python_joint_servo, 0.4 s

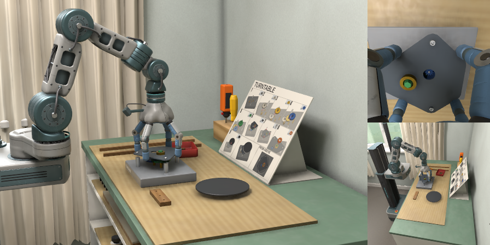R joints 72 -78 12 116 0 52 -39, 446 -124 92, 0 0 -100, 71 70 0, 129, tips 0 -73 158, 74 0 158, 0 74 158, -74 0 158. Torso joints 581. Base. Camera -41 -1891 578, 30 93 -21, 95 -32 -2
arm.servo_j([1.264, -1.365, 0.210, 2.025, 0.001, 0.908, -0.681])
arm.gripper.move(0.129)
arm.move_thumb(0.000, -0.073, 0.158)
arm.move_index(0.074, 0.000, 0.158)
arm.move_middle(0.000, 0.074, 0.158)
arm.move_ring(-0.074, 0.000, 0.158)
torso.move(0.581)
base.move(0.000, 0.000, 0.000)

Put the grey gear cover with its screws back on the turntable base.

arm.servo_j([1.263, -1.365, 0.217, 2.032, 0.001, 0.894, -0.680])
arm.gripper.move(0.114)
arm.move_thumb(0.000, -0.055, 0.158)
arm.move_index(0.044, -0.002, 0.158)
arm.move_middle(0.000, 0.045, 0.158)
arm.move_ring(-0.043, -0.002, 0.158)
